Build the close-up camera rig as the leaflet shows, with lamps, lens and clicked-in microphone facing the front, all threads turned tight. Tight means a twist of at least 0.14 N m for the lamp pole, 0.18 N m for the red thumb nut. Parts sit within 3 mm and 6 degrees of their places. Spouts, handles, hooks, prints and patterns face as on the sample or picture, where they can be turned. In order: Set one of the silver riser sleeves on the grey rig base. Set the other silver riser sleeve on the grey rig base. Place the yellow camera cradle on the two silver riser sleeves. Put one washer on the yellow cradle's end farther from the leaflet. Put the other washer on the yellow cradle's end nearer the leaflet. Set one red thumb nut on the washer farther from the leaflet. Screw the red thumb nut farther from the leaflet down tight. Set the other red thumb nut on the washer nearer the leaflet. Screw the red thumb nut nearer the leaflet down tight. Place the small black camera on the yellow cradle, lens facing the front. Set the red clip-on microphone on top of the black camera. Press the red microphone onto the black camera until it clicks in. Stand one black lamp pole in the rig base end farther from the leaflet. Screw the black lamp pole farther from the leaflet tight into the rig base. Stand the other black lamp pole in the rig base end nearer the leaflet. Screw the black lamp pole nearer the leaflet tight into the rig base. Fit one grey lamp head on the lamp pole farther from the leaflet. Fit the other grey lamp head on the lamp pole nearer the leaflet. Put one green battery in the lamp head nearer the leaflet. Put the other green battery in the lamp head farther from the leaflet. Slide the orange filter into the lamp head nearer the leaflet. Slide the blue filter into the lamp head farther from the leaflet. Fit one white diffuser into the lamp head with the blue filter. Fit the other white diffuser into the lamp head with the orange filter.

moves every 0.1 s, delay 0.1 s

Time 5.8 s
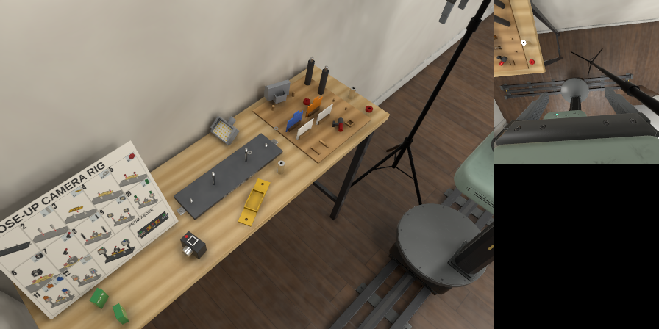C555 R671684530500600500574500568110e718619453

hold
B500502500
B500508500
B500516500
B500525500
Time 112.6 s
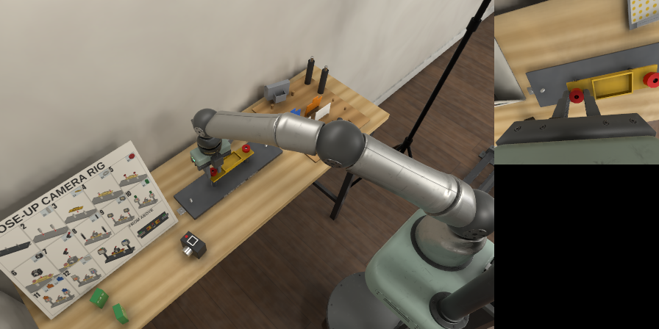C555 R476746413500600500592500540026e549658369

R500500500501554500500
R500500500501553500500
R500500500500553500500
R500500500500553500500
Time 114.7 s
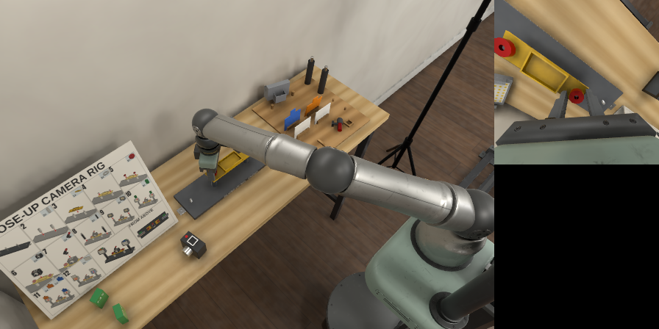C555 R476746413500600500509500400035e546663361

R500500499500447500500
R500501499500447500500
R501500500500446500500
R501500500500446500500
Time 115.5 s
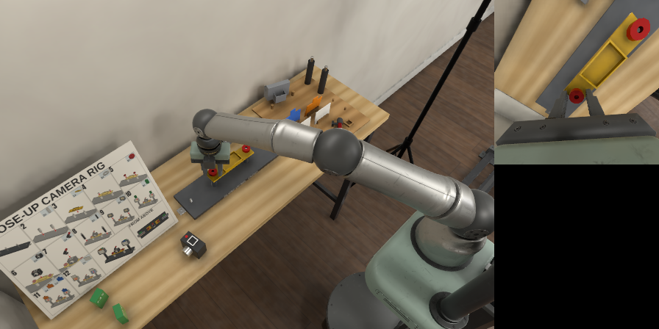C555 R476746413500600500599500517035e549658368

R501500501500446500500
R501500500500446500500
R500500500500447500500
R500500500500447499500
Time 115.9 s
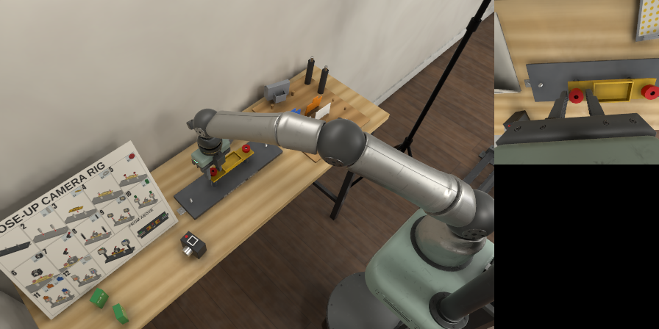C555 R476746413499600500554500584035e552656374

R500500501500447500500e503498509
R500500501500447500500
R500500500500446500500
R500500500500446500500
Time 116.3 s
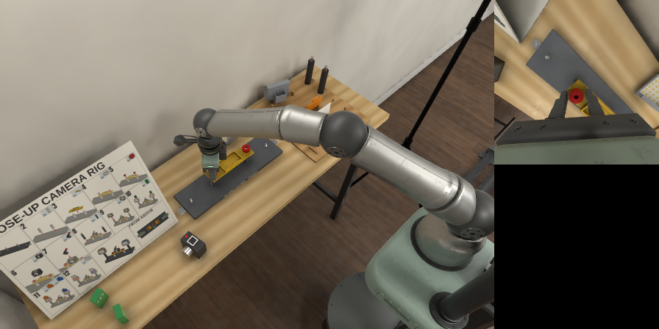C555 R476746413500600500476500597035e553655379

R500500500500447500500
R500500500500447500500
R500500501500447500500
R500500500500447500500
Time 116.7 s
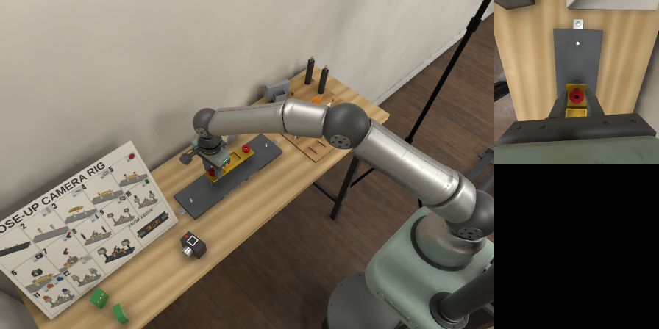C555 R476746413500600500412500548035e555655384

R499500500500447500500
R499500500500447500500e502502508
R500500500500446500500
R500500499500446500500
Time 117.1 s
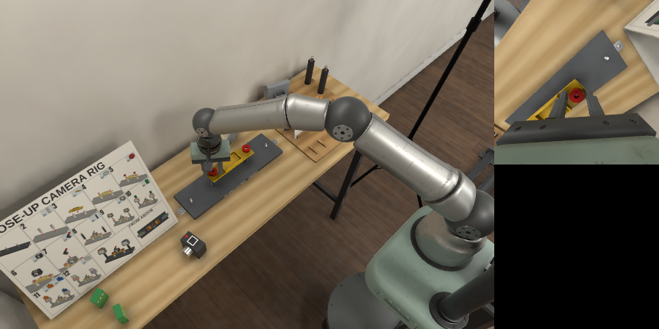C555 R476746413500600500405500469035e557655389

R500500501500459500478
R500500500500481500500
hold
hold
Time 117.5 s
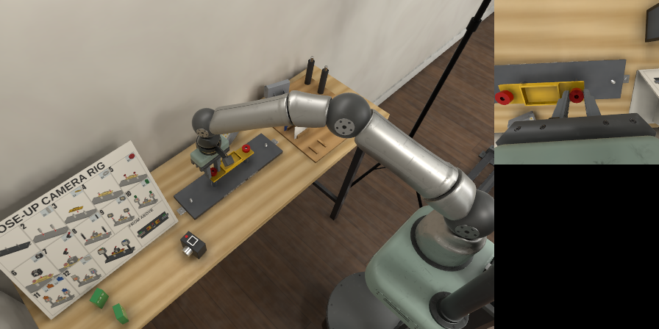C555 R476746413500600500430500428027e558656391

hold
hold
R501501500500523500500
R501501500500546500500
R501501500500554499500
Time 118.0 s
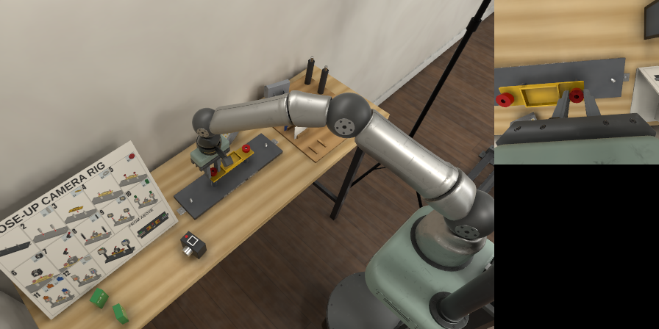C555 R476746413500600500416500446027e557655389

R501501500500554499500
R501501500500554500500
R501501500500554500500
R501501500500553500500
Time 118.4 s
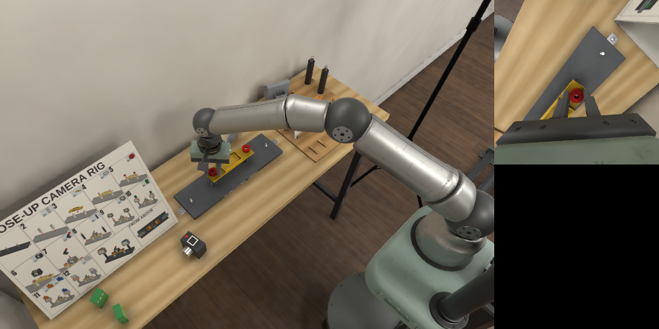C555 R476746413500600500404500526026e555655385

R500501500500553499500e495501485
R500501500500554499500
R500501499500554500500
R500501500500553500500
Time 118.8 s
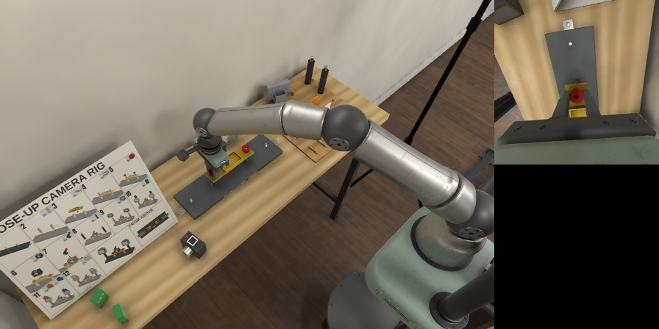C555 R476746413500600500454500589026e553655379

R500501500500553500500
R500500500500554500500
R500500500500554499500
R500500500500553500500
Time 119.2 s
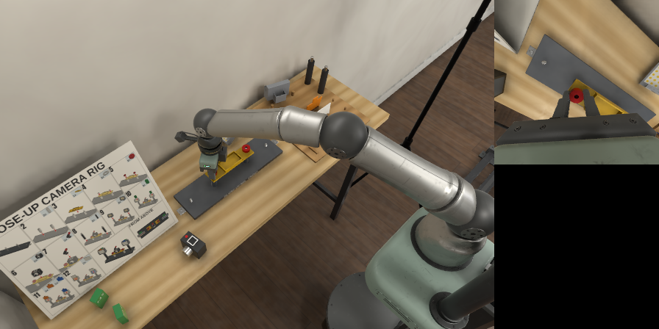C555 R476746413500600500533500594025e552656374

R499500500500553500500e494505486
R499500500500554500500
R499500500501554500500
R499500501500554500500
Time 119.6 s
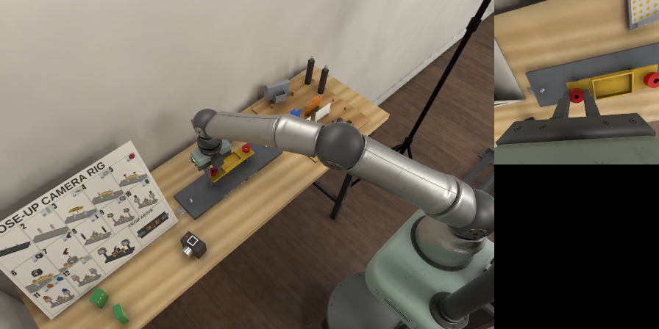C555 R476746412500600500592500540025e549658369

R500500501500553500500
R500500501500553500500
R500500501500553499500
R500500501500553499500
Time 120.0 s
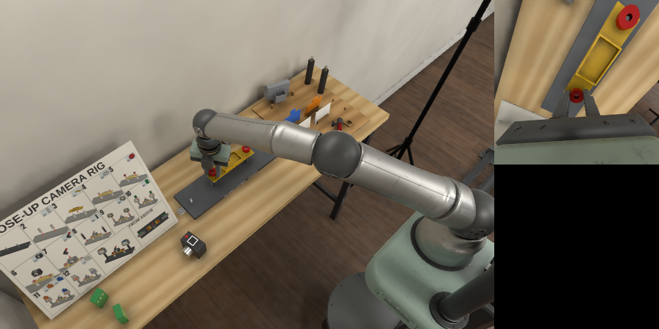C555 R476747412500600500592500460025e548660365

R500500501500554499500e495510489
R500500501500554499500
R500500501500553499500
R500500501501554500500
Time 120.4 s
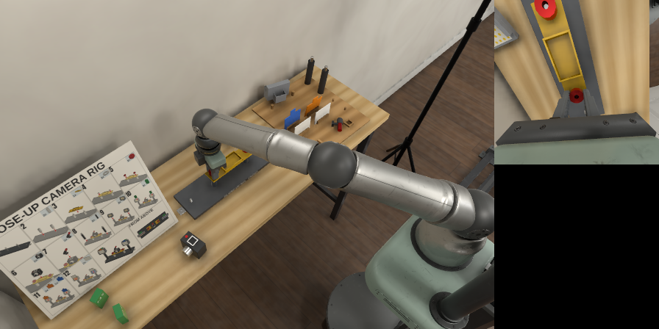C555 R476747413500600500533500406025e546664361

R500500501501550500500
R501500501500531500500
hold
hold
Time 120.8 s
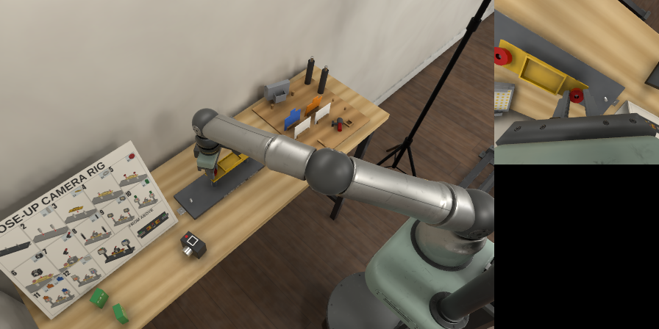C555 R476747413500600500475500403025e545665359

hold
R500500500500500500510
hold
hold
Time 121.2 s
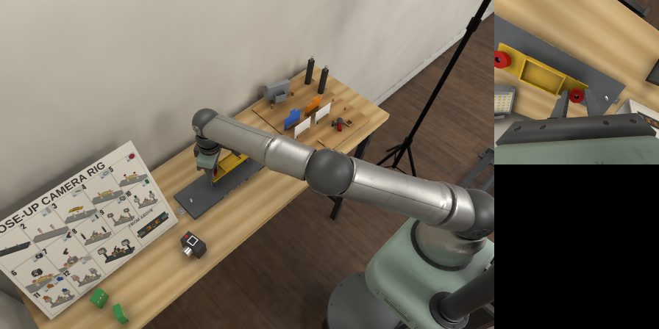C555 R476747413500600500475500403035e545665360

hold
R500501500500487500500
R500500500500466500500
R500500500500451500500
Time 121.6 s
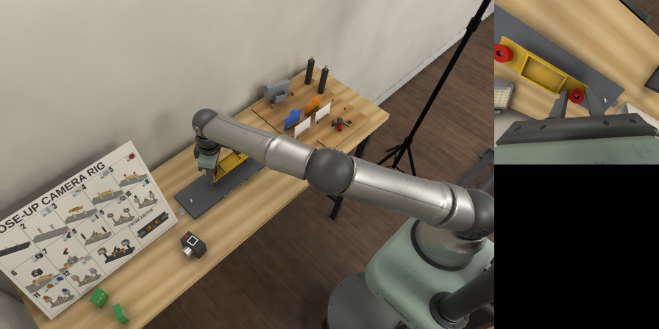C555 R476747413500600500499500400035e545664361

R500500499500447500500e503495505
R500500499500447500500
R501500499500446500500
R501499501500446500500
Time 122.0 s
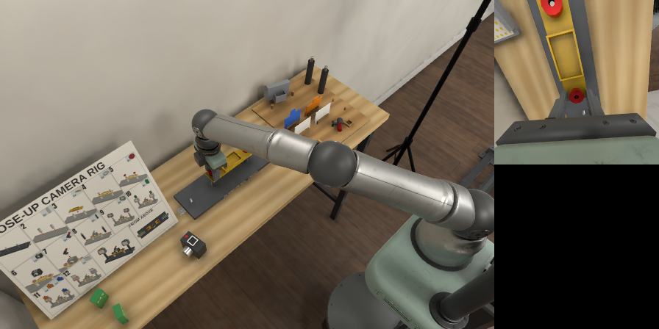C555 R476747413500600500573500431035e547661364

R500499500500447500500
R500500500500447500500
R500500500500446500500
R500500500500446500500e503496507
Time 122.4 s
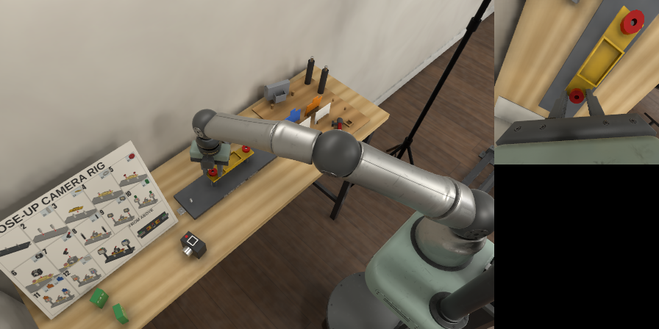C555 R476747413500600500600500507035e549658368

R500500500500447500500
R501500500500447500500
R501500500500447500500
R500500500500447500500
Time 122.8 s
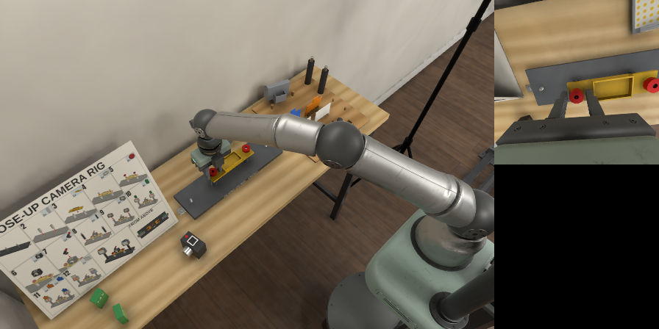C555 R476747413500600500563500577035e551656372

R500500500500446500500
R501500501500446500500
R500500500500447500500
R500500500500447500500e502500509
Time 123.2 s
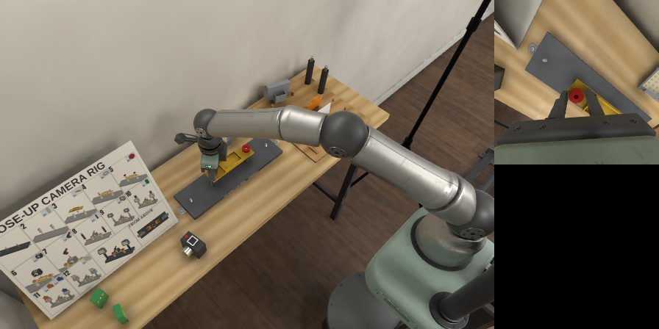C555 R476747413499600500486500599035e553655378

R500500501500447500500
R500500500500446500500
R500500500500446500500
R500500500500447500500
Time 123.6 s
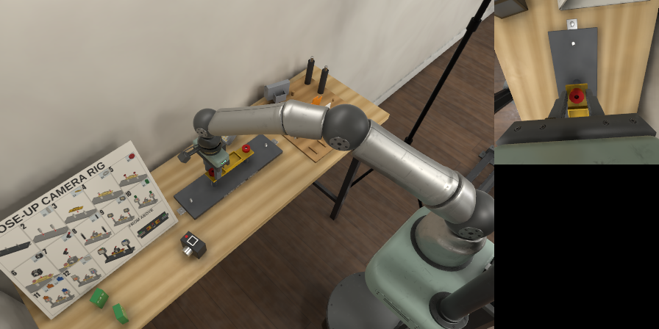C555 R476747413500600500418500557035e555655383

R499500501500447500500
R499500501500447500500
R500500500500447500500
R500500499500447500500
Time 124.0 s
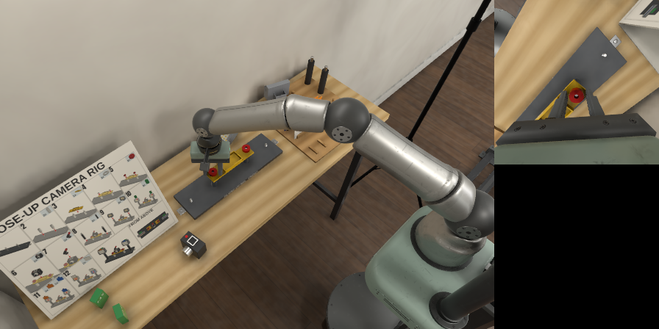C555 R476747413500600500402500479035e556656388

R500500500500446500500
R499500500500459500478
R500500500500481500500
hold
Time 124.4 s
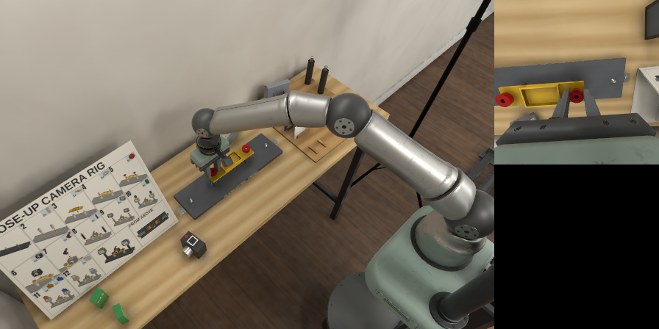C555 R476747413500600500430500429026e558656392

hold
R500500500500500500500
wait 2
R501501500500523500500e497498492
R501501500500546500500
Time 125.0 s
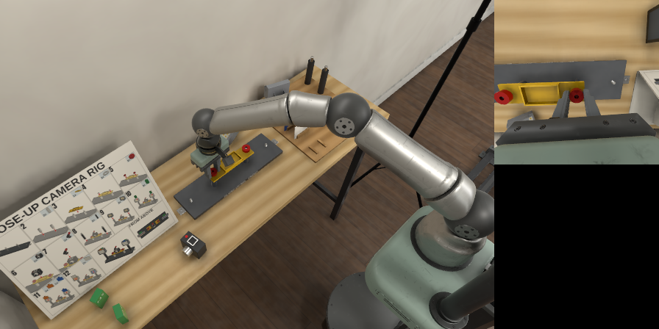C555 R476747413500600500421500439025e557656390

R501500500500553500500
R501500500500554500500
R501500500500554500500
R501500500500553500500
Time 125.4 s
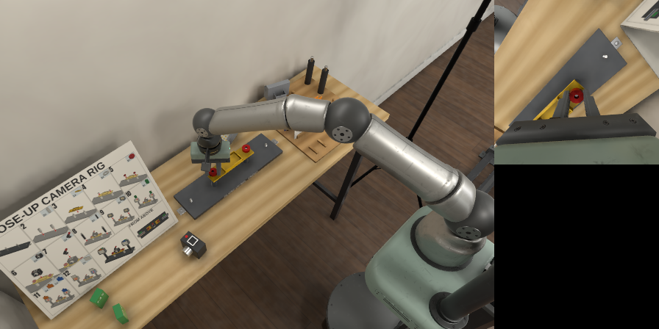C555 R476747413500600500401500516025e556655386

R501500500500553500500
R500500500500554500500
R500500500500554499500
R500500500500553499500e494502485
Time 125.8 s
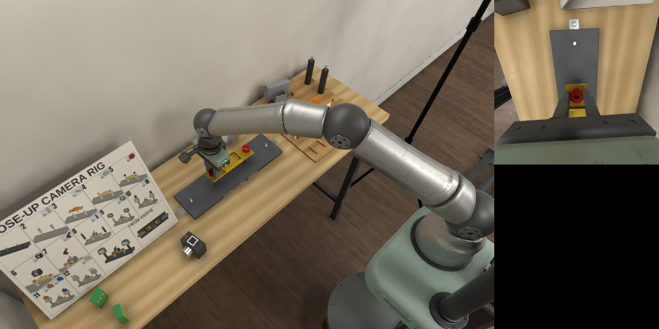C555 R476747413500600500445500583025e554655381

R500500500500553500500
R500500500500554500500
R500500500500554500500
R500500500500553500500
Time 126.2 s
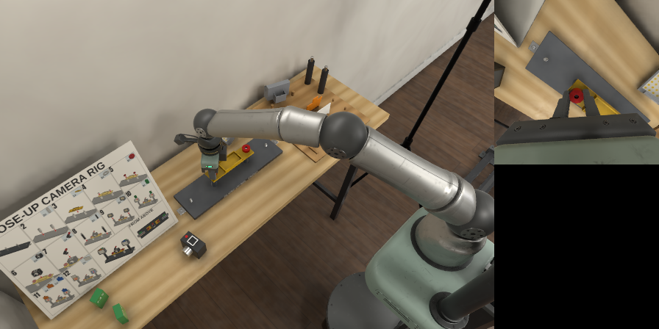C555 R476747413499600500533500594025e552655375

R500500500500553499500
R500500500500553499500
R500500500500554500500
R500500500500554500500
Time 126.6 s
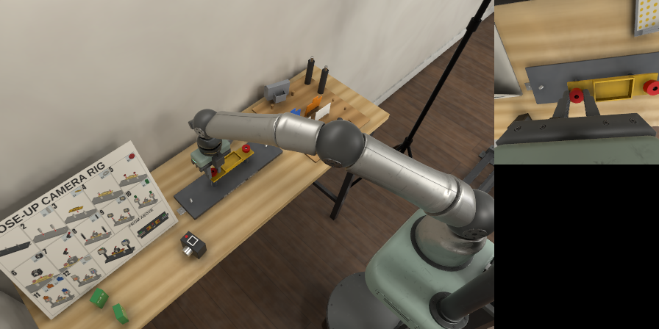C555 R476747413500600500587500549025e550657370

R500500500500553500500e494507486
R500500501500553500500
R500500501501553499500
R500500501500554499500
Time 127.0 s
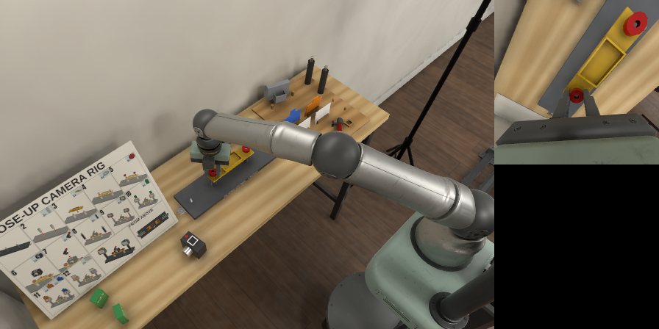C555 R476747413500600500595500470025e548660365

R500500501500554500500
R500500501500553500500
R500500501500553500500
R500500501500554499500
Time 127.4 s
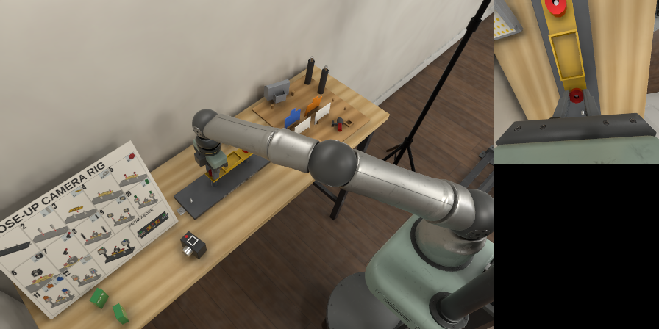C555 R476747413500600500542500409025e546663362

R500500501500554499500
R500500501500550500500e496509491
R500500501500530500500
R500500500500510500500
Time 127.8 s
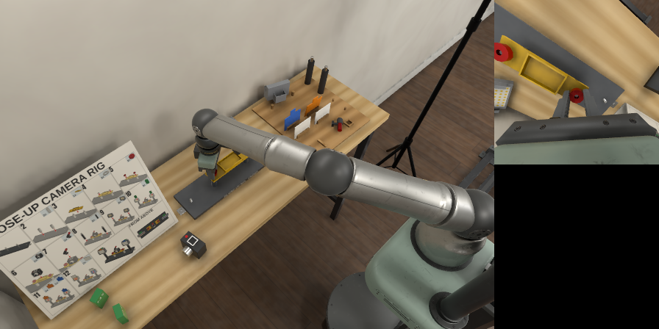C555 R476747413500600500477500403025e545666359

hold
hold
R500500500500500500510
hold
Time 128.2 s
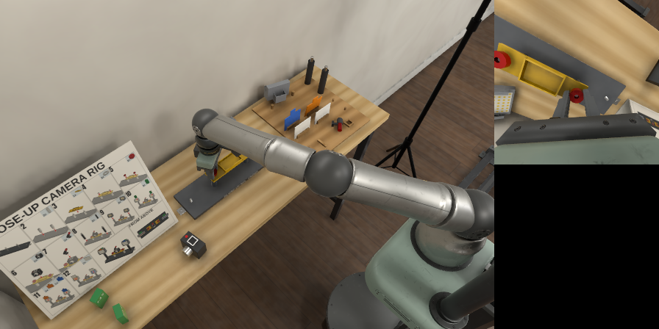C555 R476747413500600500475500403035e545666359

hold
hold
R500500500500496500500
R500500500500475500500
R501500500500454500500
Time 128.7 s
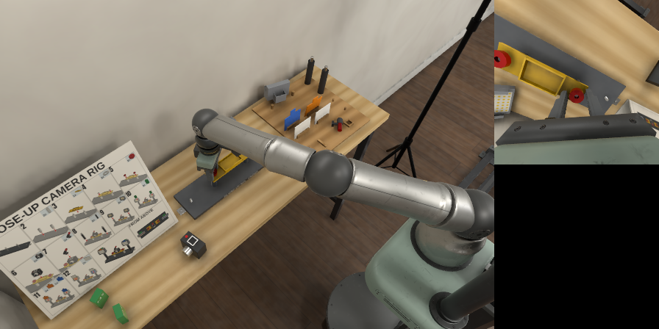C555 R476747413500600500491500400035e545665360

R501500500500445500500
R500500500500443500500
R500500499500443500500
R500500500500444500500
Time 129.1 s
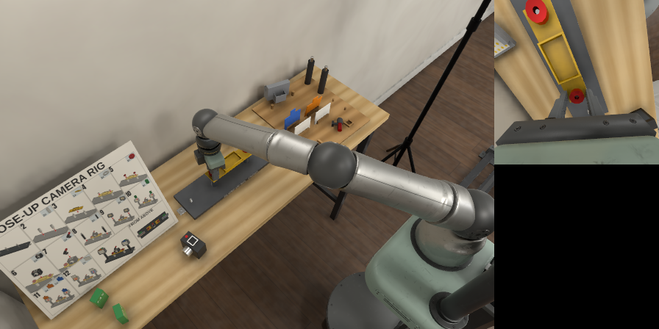C555 R476747413500600500562500421035e547662364

R500500500500444500500
R500500500500443500500e503495507
R500500499500443500500
R501500500500443500500
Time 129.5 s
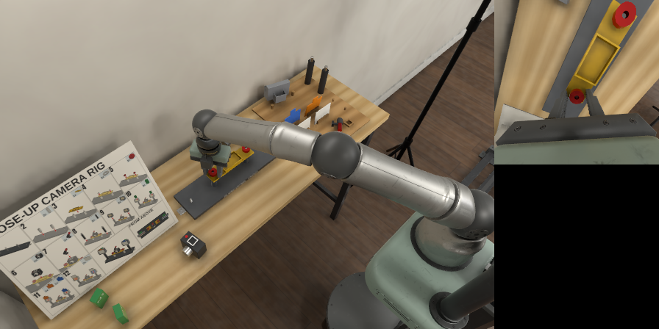C555 R476747413500600500600500496035e549659367

R501500501500444500500
R500500500500443500500
R500500500500443500500
R501500501500444500500
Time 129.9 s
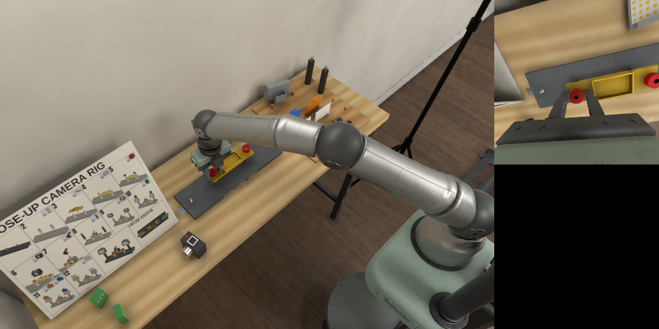C555 R476747413500600501567500574035e551656373

R501500500500444499500e503498510
R500500500500443499500
R500500500499443500500
R500499501499444500500
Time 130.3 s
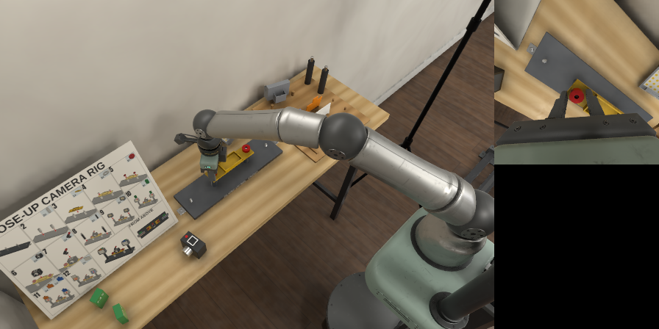C555 R476747413500600500486500599035e553655378

R500499500500444500500
R499500500500443500500
R500500501500443500500e503501510
R500501500500443500500
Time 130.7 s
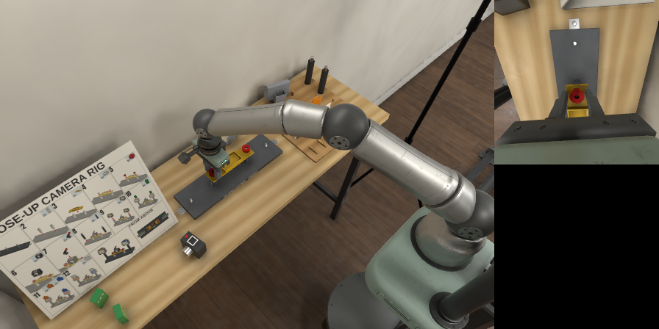C555 R476747413500600500415500553035e555655384

R499500499500443500500
R499500501500448500478
R500500500500468500500
R500500500500489500500
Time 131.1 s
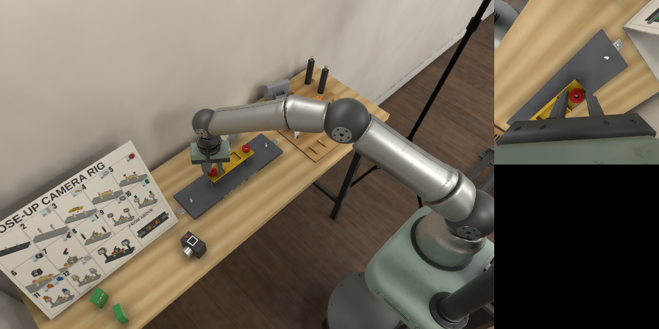C555 R476747413500600500403500477027e556656388

hold
hold
hold
R501500500500524500500
R501501500500547500500
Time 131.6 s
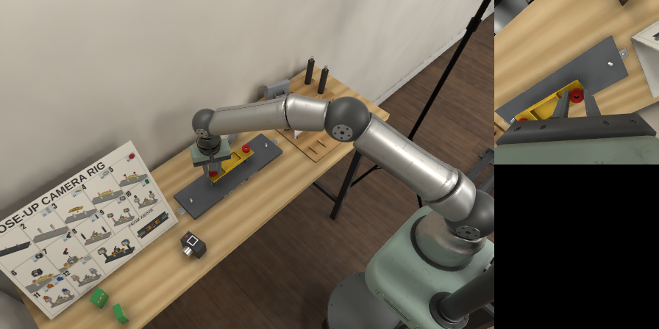C555 R476747413500600500403500478027e556656387

R501501500500554500500
R501500500500552500500
R500500500500539500500
R500500500500525500500e497500492
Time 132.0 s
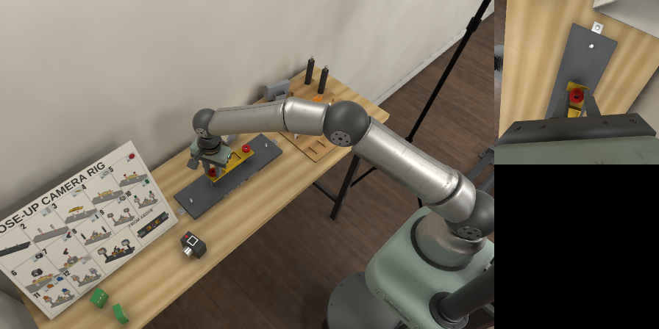C555 R476747413500600500415500553027e555655383

R500500500500519500500
R500500500500518500500
R500500500500518500500
R500500500500521500500
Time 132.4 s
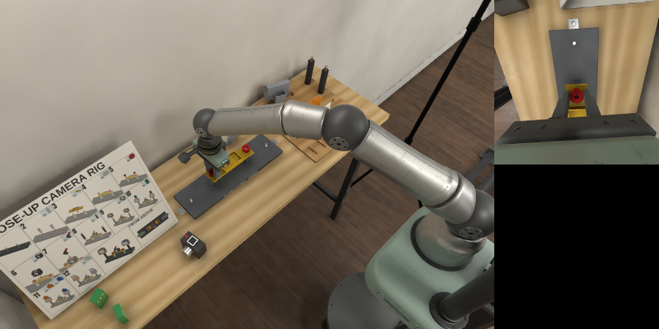C555 R476747413500600499435500576027e554655381

R500500500500534500500
R500500500501547500500
R500500500501553500500
R500500500500552500500
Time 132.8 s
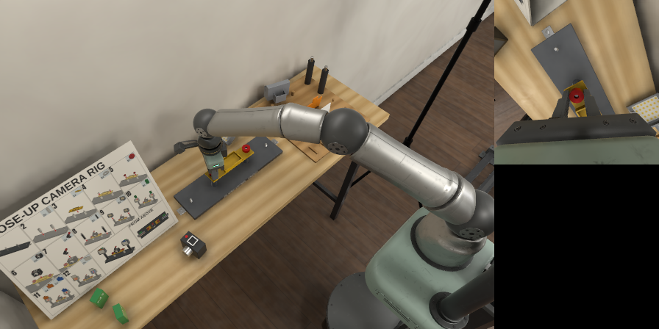C555 R476747413500600500487500599027e552655377

R500500500500539500500
R500500500500525500500
R500500500500520500500
R500500500500518500500e496503492
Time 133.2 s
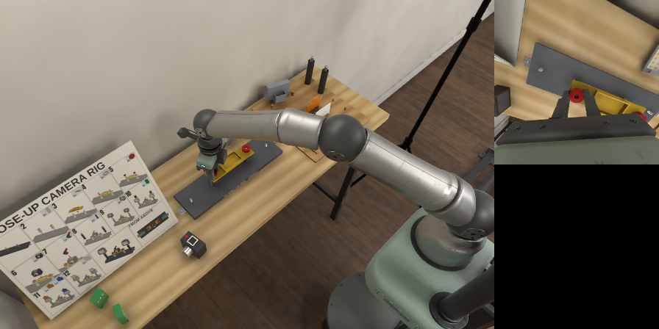C555 R476747413500600500540500592027e551656374

R500500500500518500500
R500500500500518500500
R500500500500518500500
R500500500500518500500
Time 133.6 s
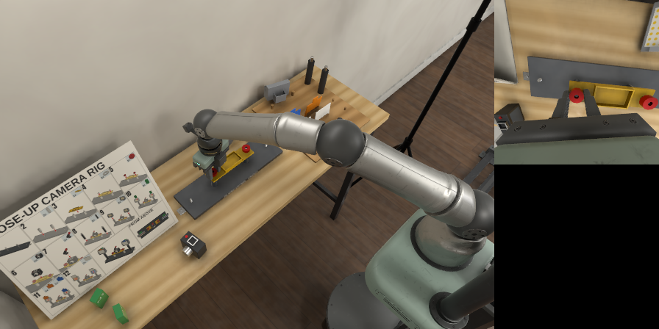C555 R476747413500600500564500577027e550657371

R500500500500518500500
R500500500500518500500
R500500500500518500500
R500500500500520500500
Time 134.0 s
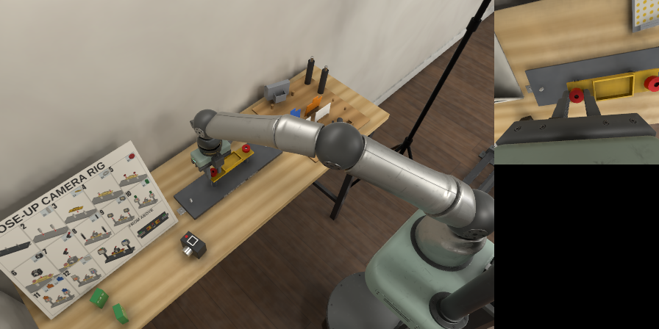C555 R476747413500600500583500556027e550657370

R500500500500533500500
R500500500500545500500
R500500501500538500500
R500500501500525499500
